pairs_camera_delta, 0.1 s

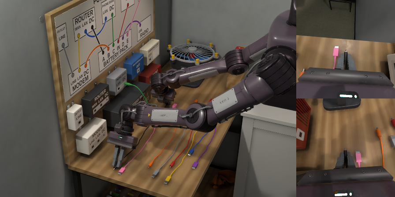R 97 16 2089, 25 44 86, 91 20 -37, 10. L -125 260 1675, -24 97 -3, -90 -21 37, 10. Base. Camera 1085, -1 -86 -50

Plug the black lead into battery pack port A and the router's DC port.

R: position x=+0 y=-3 z=-1 rotation rx=-0.1 ry=+0.0 rz=-0.1 grip=-10 | L: position x=-1 y=-3 z=-2 rotation rx=+0.1 ry=+0.0 rz=+0.0 grip=-10 | base forward=+0 left=+0 turn_left=+0.0
